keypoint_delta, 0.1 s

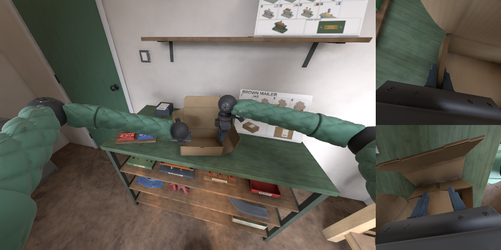R 193 479 562, 0 100 1, -2 1 -100, 48. L -37 529 579, 0 81 58, 100 1 -2, 9. Base. Head 3 35. Camera 564, 0 58 82, 100 0 0

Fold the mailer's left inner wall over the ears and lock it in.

R500505500500500503500499494 L504523502483503498492501497 B500500500 E499500
